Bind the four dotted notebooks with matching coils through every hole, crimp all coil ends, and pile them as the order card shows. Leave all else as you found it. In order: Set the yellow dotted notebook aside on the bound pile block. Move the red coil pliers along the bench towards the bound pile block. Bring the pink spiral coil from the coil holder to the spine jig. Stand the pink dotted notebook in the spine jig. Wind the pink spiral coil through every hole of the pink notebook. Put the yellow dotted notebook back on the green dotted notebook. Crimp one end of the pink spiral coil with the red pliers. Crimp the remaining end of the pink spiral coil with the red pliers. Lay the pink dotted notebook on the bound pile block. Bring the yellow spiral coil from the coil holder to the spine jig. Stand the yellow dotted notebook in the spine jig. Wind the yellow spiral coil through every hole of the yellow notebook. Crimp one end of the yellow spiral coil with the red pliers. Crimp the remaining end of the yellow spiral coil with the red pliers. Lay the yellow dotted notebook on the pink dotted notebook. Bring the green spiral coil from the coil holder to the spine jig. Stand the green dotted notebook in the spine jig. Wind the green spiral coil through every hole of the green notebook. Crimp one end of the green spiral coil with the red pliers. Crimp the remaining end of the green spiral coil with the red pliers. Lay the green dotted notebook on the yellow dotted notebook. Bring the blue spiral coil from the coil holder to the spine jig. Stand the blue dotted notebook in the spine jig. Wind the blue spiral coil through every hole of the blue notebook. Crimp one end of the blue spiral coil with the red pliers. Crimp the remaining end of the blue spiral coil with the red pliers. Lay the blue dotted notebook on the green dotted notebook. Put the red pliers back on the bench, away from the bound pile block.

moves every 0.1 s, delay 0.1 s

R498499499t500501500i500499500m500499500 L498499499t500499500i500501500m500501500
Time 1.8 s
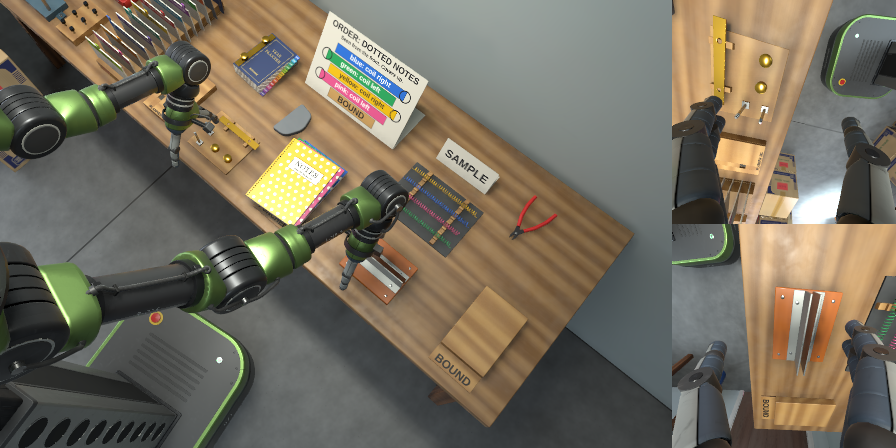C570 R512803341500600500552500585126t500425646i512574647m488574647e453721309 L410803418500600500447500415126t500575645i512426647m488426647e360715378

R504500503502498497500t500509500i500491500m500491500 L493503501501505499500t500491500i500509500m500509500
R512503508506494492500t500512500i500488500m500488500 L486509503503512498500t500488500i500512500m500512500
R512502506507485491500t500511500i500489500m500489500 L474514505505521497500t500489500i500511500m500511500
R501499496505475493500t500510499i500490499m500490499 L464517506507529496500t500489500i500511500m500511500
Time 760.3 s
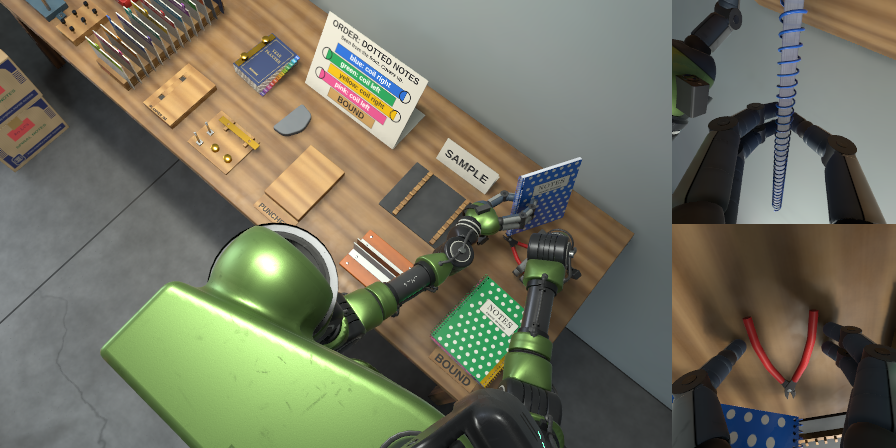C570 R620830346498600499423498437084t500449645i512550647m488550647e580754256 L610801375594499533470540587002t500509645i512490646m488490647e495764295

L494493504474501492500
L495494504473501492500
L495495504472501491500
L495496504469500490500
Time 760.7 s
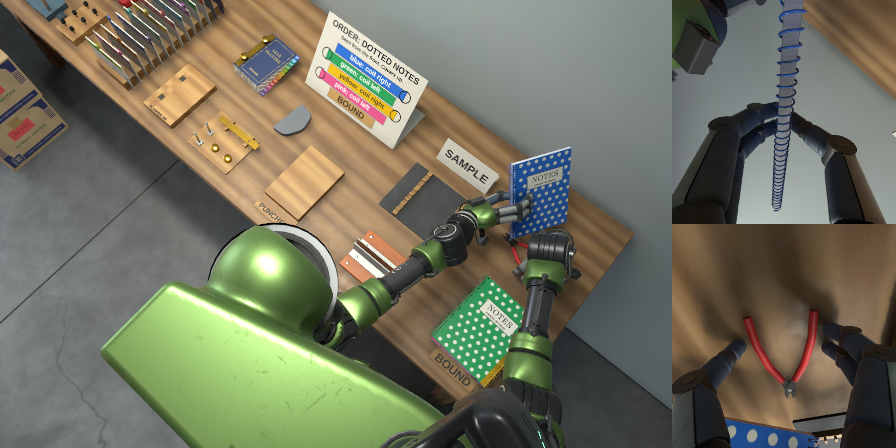C570 R620830346498600499423498437084t500448645i512550647m488550647e580754256 L608799376595500532476567570002t500509645i512490646m488490647e493764294

L495497504466500488500
L496497503461500487500
L496496504455501485500
L496496503450501483500t500480490i500518491m500523487
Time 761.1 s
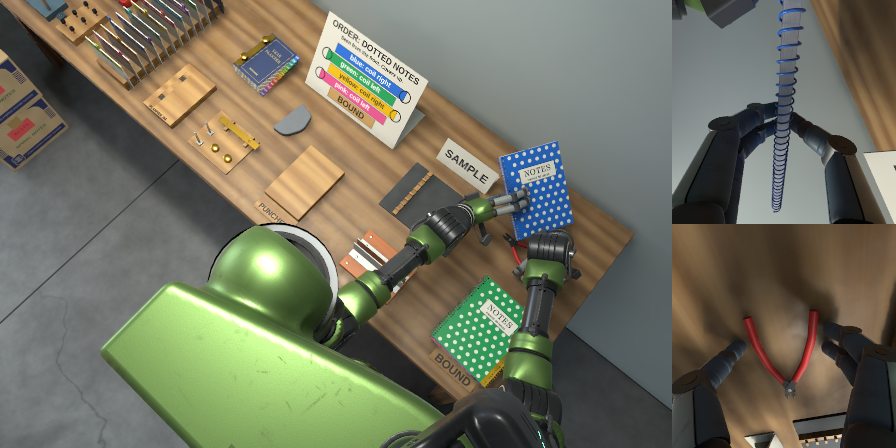C570 R620830346498600499423498437084t500448645i512550647m488550647e580754256 L606799378594501533487593535002t500509645i512490646m488490647e493764296

L498496501447501481500
L500497497446500481500
L504498494446500481500
L505500492446500481500
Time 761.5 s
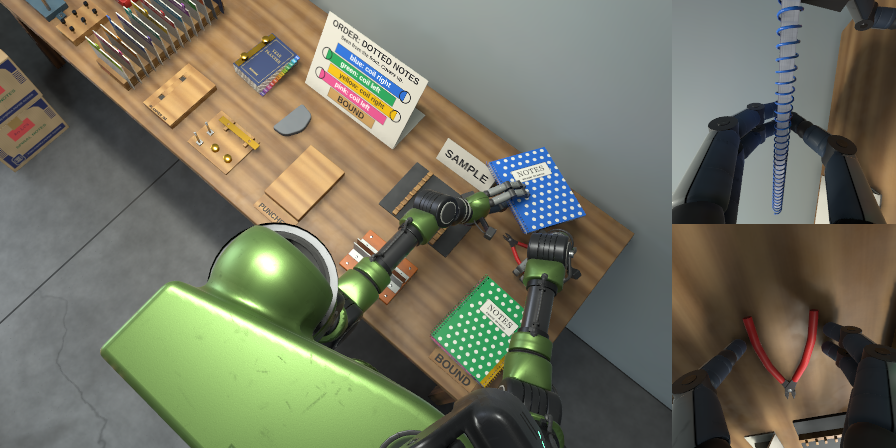C570 R620830346498600499423498437084t500448645i512550647m488550647e580754256 L606799378595501533508596475002t500509645i512490646m488491646e495763301

L507501491446501481500
L507501489446501481500
L509499485446501482500
L510499481448500482500
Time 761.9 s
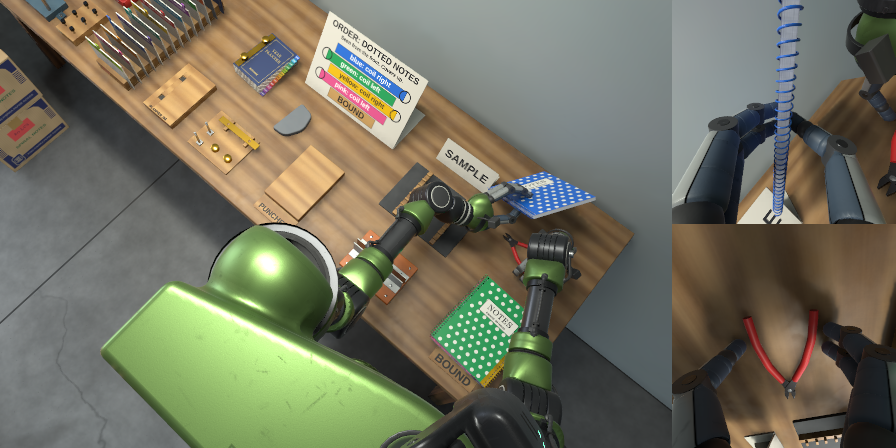C570 R620830346498600499423498437084t500449645i512550647m488550647e580754256 L608799375595501532526559424002t500509645i512490646m488491646e499762307

L511498480453500484500
L510500480460500486500
L508502484472500490500
L506505488482500493500
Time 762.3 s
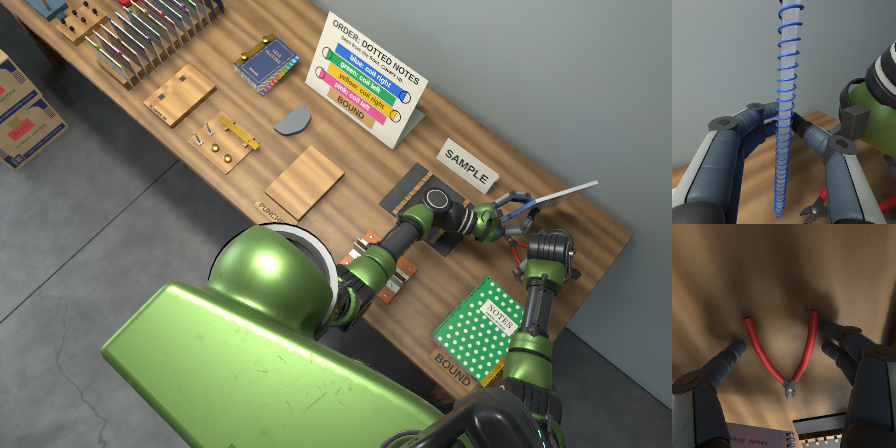C570 R620830346499600499423498437084t500448645i512550647m488550647e580754256 L612800369595501532532512406002t500509645i512490646m488491646e502761308

L503505492
hold
hold
L500499499
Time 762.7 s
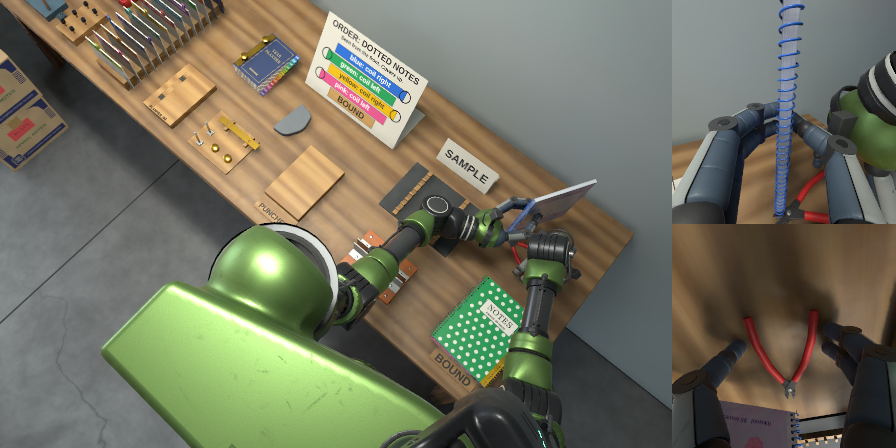C570 R620830346498600499423498437084t500448645i512550647m488550647e580754256 L613801367595500532532504405002t500509646i512490646m488491646e503760309

hold
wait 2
L502502500
R500499499500499500500 L504505501
L505508502
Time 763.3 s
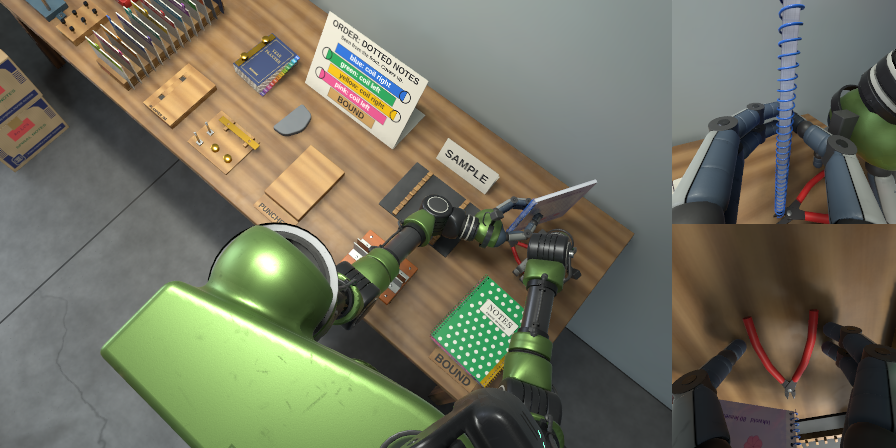C570 R620830346498600499423498436084t500449645i512550647m488550647e580754256 L614802368595500532532504405002t500509646i512490646m488491646e504760310

L504510501
L502511500
L501510499
L500507499
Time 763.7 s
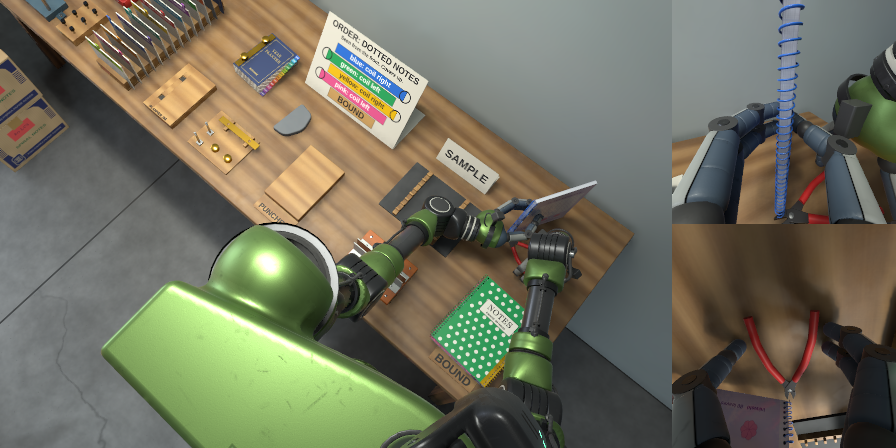C570 R621830346498600499423498436084t500449645i512550647m488550647e580754256 L615806368595500532532504405002t500509646i512490646m488491646e507758313

hold
Lm500521488
hold
hold
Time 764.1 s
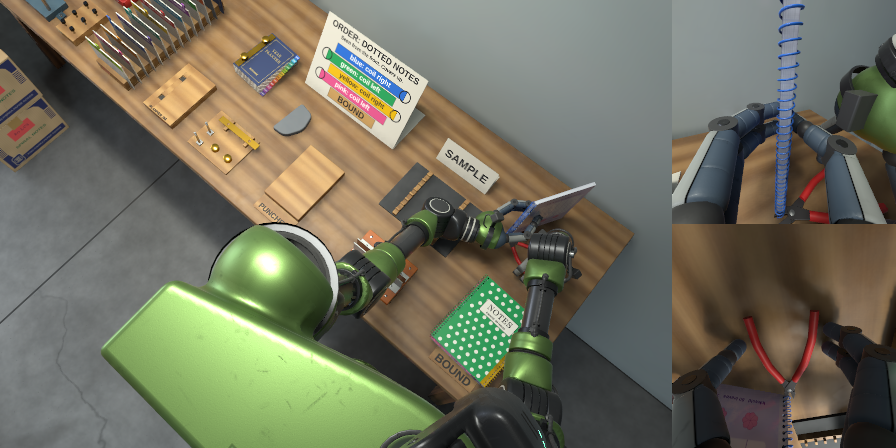C570 R620830346498600499423498436084t500449645i512550647m488550647e580754256 L615807368595500532532504405002t500509645i512490646m488491646e508757314

Rt500509500i500492500m500492500
Rt500513500i500488500m500488500
Rt500513500i500488500m500488500
Rt500512500i500488500m500488500
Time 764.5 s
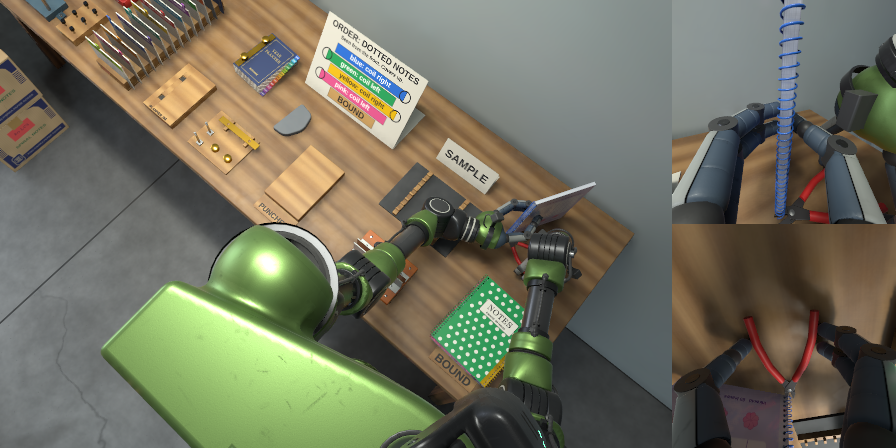C570 R621829346499600499423498436065t500459645i512541647m488540647e580754256 L615807368595500532532504405002t500509645i512490646m488491646e508757314

Rt500499500i500501500m500488500
Rm500488500
Rm500492500
Rt500510499i500493499m500500499
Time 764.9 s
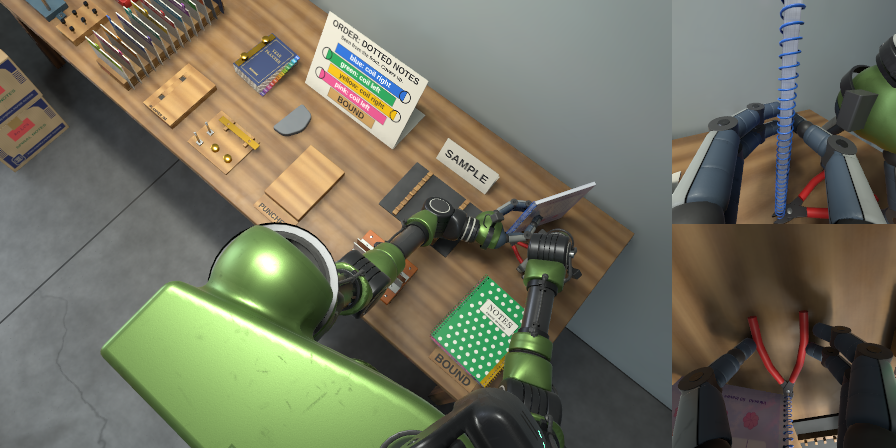C570 R620829346499600499423498436059t500458645i512541647m488529647e580754255 L615807368595500532532504405002t500509645i512490646m488491646e508757314

Rt500519498i500486499m500499499
Rt500523496i500483498m500495498
Rt500514497m500490498
Rt500511497i500487497m500483496
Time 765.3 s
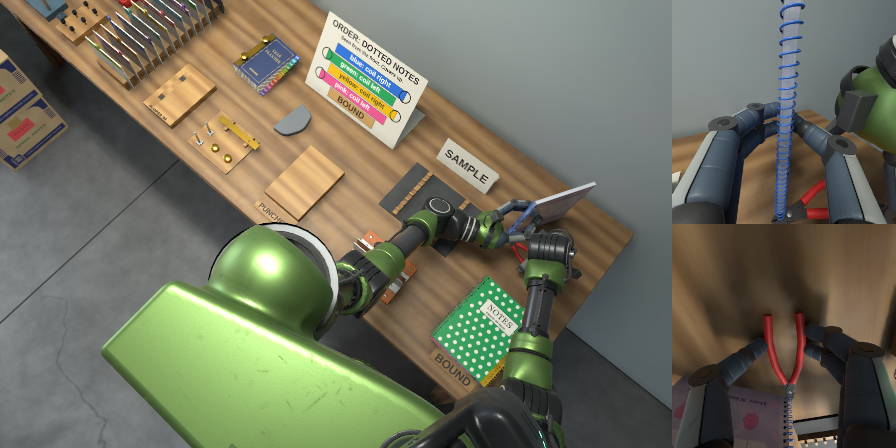C570 R621830346498600499423498436032t500477643i512527645m488527646e580754256 L615807368595500532532504405002t500509646i512490646m488491646e508757314

Rt500508499i500488498m500483497
Rm500485497
R500499499t500511498
Rt500514496
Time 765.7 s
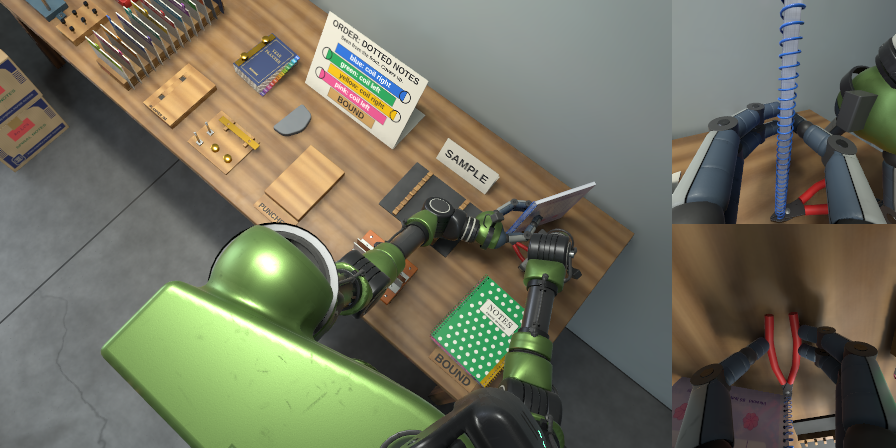C570 R620830346498600499423498436030t500475644i512523645m488522646e580754256 L615807368595500532532504405002t500509646i512490646m488491646e508757314

Rt500515496
Lt500479489m500521489
Rt500511497i500493498m500490497
Rt500503499i500497499m500496499
Rt500499500i500501500m500501500
Rt500497500i500502500m500502500
Rt500497500i500503500m500503500
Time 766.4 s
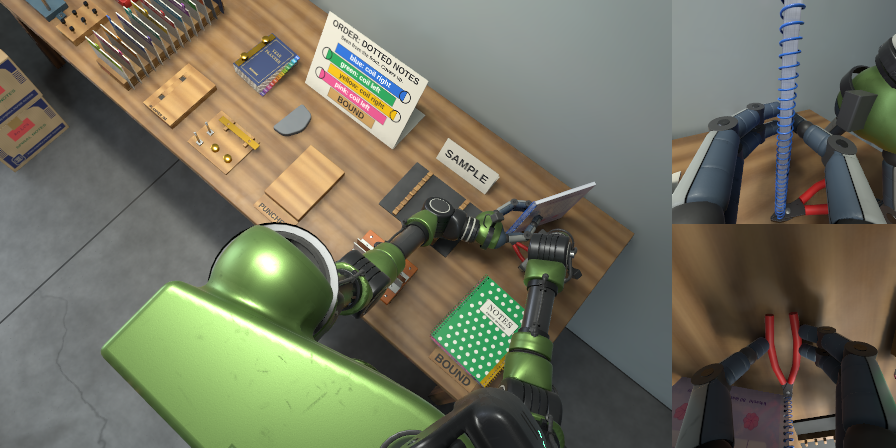C570 R621830346498600499423498436033t500474644i512525646m488524646e580754256 L615807368595500532532504405002t500509645i512490646m488491646e508757314

Rt500496500i500504500m500504500
Rt500486500i500513500m500515500
Rt500475500i500524500m500523500
Rt500471499i500529499m500521500
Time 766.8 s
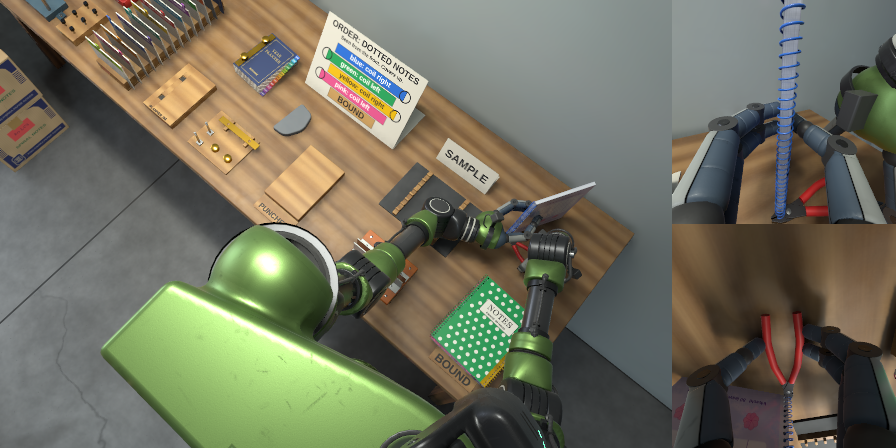C570 R621829346499600499423498436050t500465645i512533646m488533647e580754256 L615807368595500532532504405002t500509645i512490646m488491646e508757314

Rt500475498i500519499m500513500
Rt500492500i500505500
Rt500504501i500497501
Rt500509502i500495501
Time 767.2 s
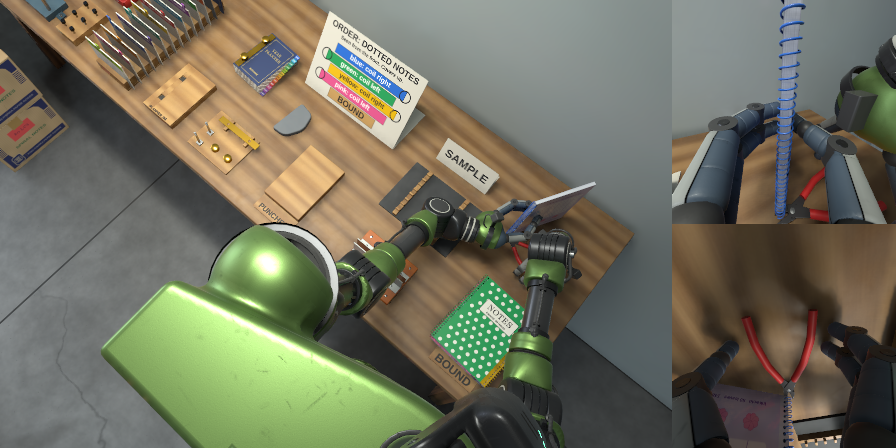C570 R621830346498600499423498436094t500440644i512554646m488549647e580754256 L615807368595500532532504405002t500509645i512490646m488491646e508757314

Lm500520490
hold
Rt500503500
hold
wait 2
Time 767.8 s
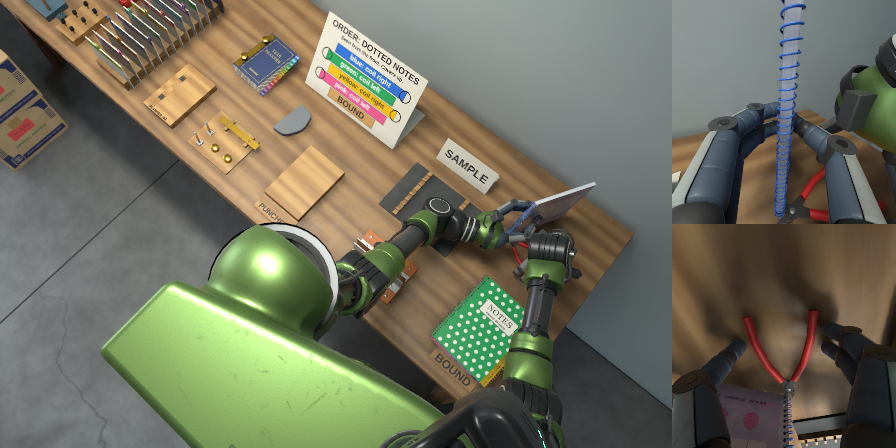C570 R621829346499600499423498436084t500449645i512550647m488550647e580754256 L615807368595500532532504405002t500509645i512490646m488491646e508757314

L499490499
Rt500501500 L499483499
L499483499
L499489499
hold
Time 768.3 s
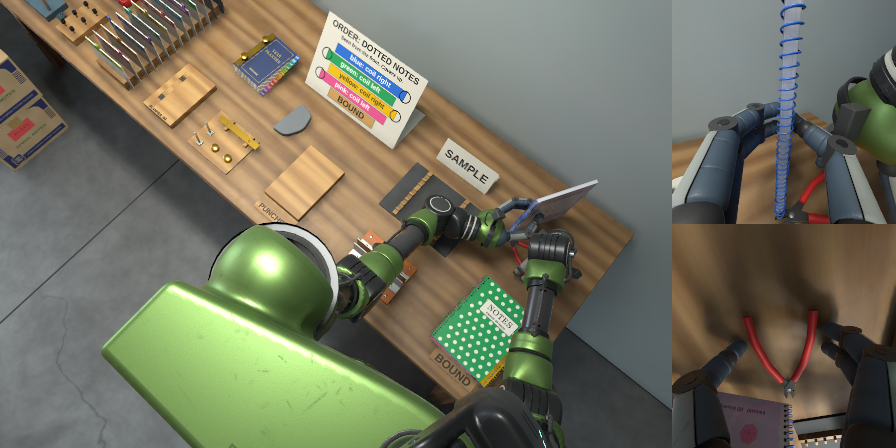C570 R621829346499600499423498436083t500449645i512550647m488550647e580754255 L615803368595500532532504405002t500509645i512490646m488491646e505759311

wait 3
Rt500500501
hold
hold
Rt500499500
hold
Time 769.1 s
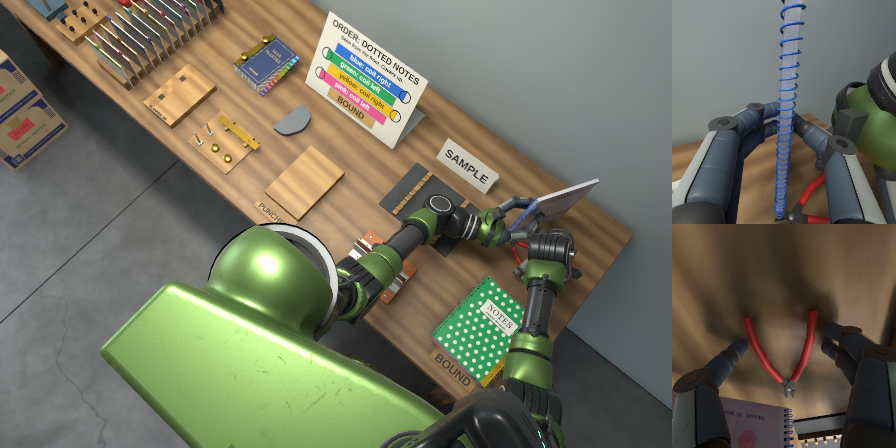C570 R621829346499600499423498436083t500450646i512550647m488550647e580754255 L615802368595500532532504405002t500509645i512490646m488491646e505759311

hold
R500486499 L495487504
R500472497t500503500i500496500m500496500 L491475507499500501500
R503463489500502500500t500511500i500488500m500488500 L489467501498497508500
R505464477499504500500i500488500 L490467489497493516500
R508469462499508501500t500511500i500488500m500488500 L491469476497489523500
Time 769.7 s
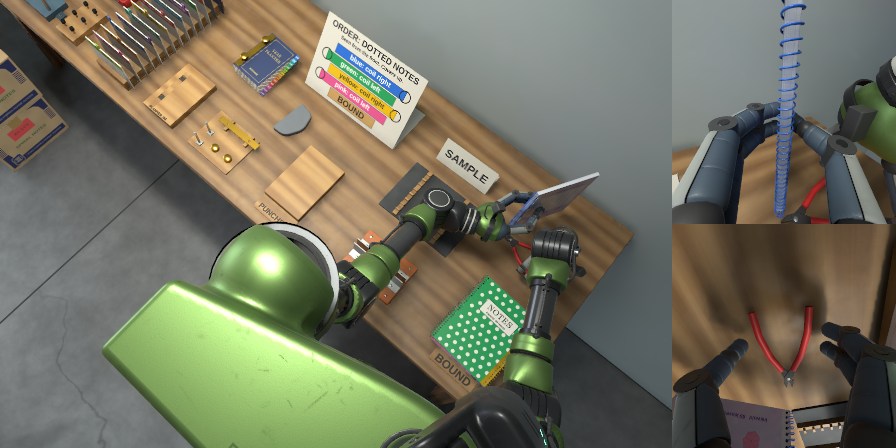C570 R621821345499600499423498437071t500455646i512544647m488543647e579756252 L612796370594505533533504406002t500509645i512490646m488491646e499762305

R512473448499510501500t500511500i500488500m500488500 L493471468496486527500
R516478439500512501500t500512500i500488500m500488500 L493473464496484530500
R517481434500513501500t500513500i500488500m500488500 L494474462495483531500
R517483433499513501500t500502499i500499499m500498499 L492477462495482531500
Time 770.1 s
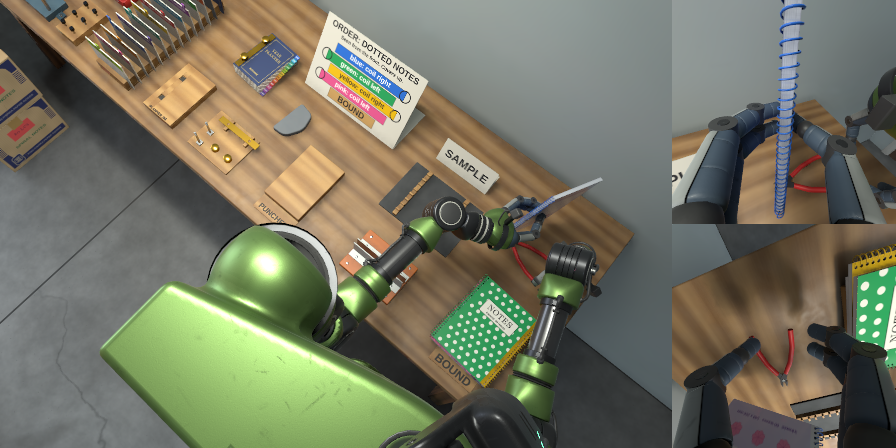C570 R625812328498600499416497446044t500468646i512530647m488530647e577762238 L610788360581536546544512411002t500509645i512490646m488491646e491765293

R517483433499513501500t500502499i500498499m500498499 L492480462496482531500
R516483433499512501500t500502500i500499500m500499500 L491484462496482531500
R516484432499512501500t500504500 L491486461497481531500
R516485432499512502500 L491489460497481531500
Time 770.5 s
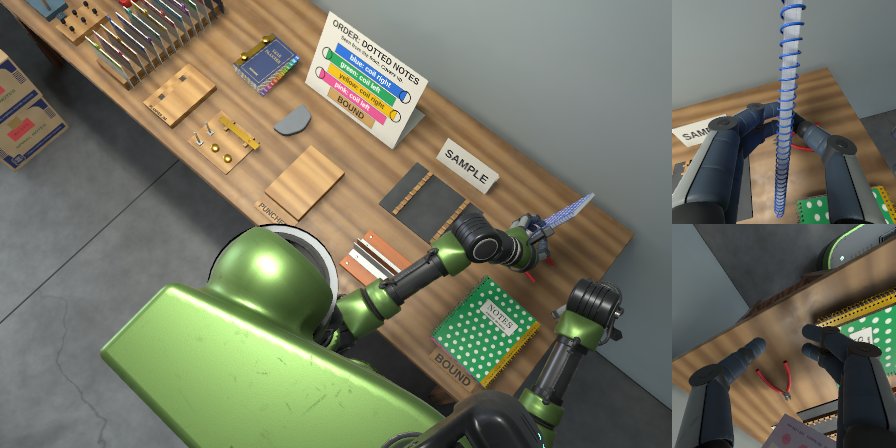C570 R631807306496600499409496459036t500473645i512527646m488526646e572765224 L607782347553563557554526420002t500509645i512490646m488491646e495765292

R516485432499512501500t500502500i500497500m500497500 L491494458498480532500
R515485432499512501500i500499500m500499500 L493499456498480532500
R515486432499512500500t500501500m500499500 L494504454499480532500
R515486432499512500500t500501500i500499500m500499500 L496509451499480532500
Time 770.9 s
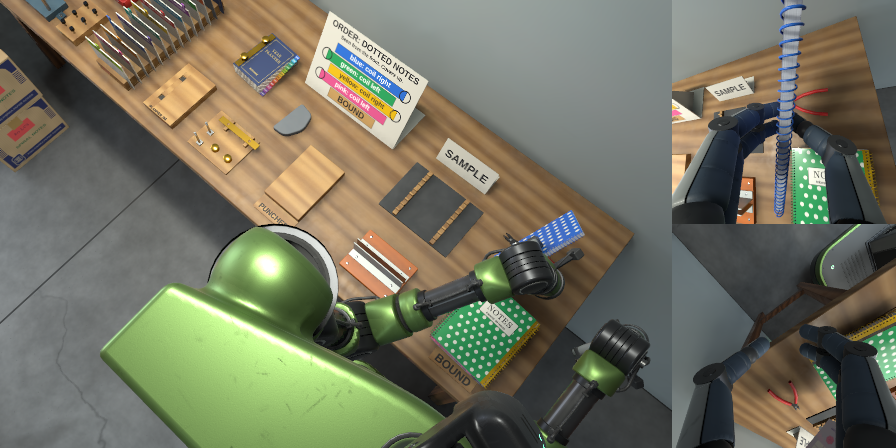C570 R637802283494600500404494472032t500475646i512525647m488524647e567766215 L604781333514577562558545432002t500509645i512490646m488491646e510761292

R514487432499512500500 L498514449500480531500t500478489m500519491
R513487432499513500500t500501500 L501520447501480530500
R513487432499513499500i500499500 L503526445502479529500
R513487432499514498500i500499500 L504528449503481526500
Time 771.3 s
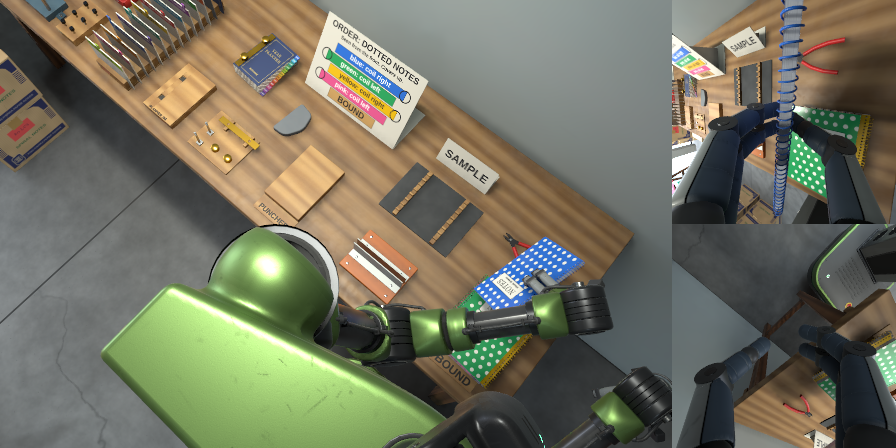C570 R642798261494600500401494486030t500476645i512524646m488523647e560765210 L603786316472574561553565445002t500509645i512490646m488490646e528754287

R512487432498515497500 L504526457503484521500
R510488438498515496500t500499500 L503519471502490514500
R507489448498514495500
R504492464499511496500
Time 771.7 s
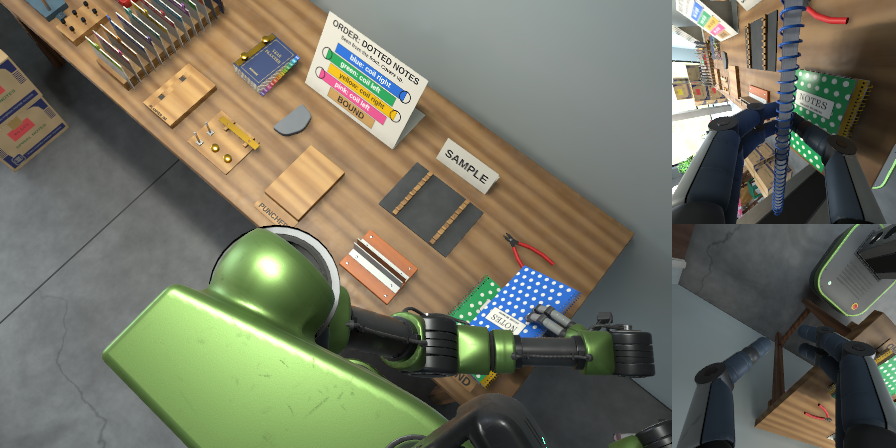C570 R647794238497600500400497503030t500476645i512523646m488523647e554765209 L604794303445562556544579457002t500509645i512490646m488490646e541745283

R501495480499506497500 L498500499499499500500
hold
hold
hold
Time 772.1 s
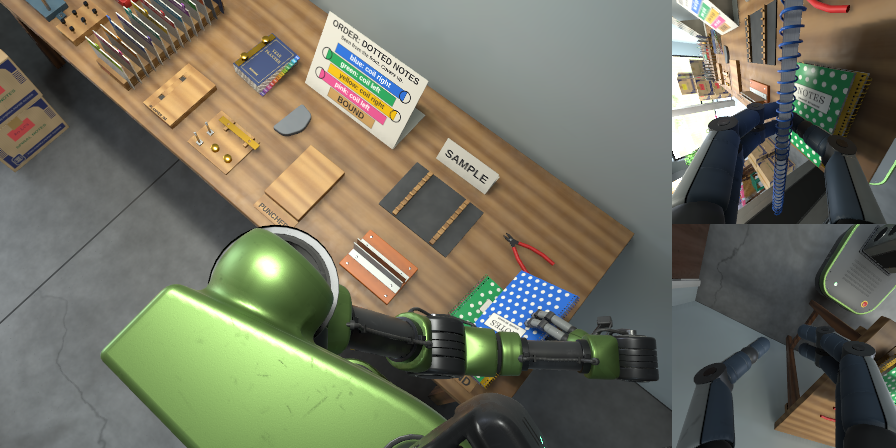C570 R648792232500600500401500511030t500476645i512523646m488523647e552765209 L604795302444562555544579456002t500509645i512490646m488490646e541745283

hold
hold
L498499500
hold
hold
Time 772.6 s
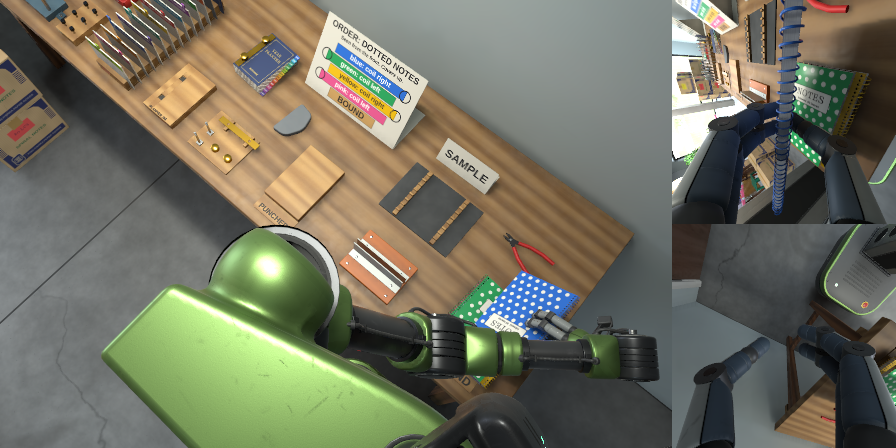C570 R648793232500600499401500510030t500476645i512523646m488523647e552765209 L604795302444562555544578456002t500509645i512490646m488490646e541745283

R499499500
hold
hold
hold
L498499500
R498499501 L497499501
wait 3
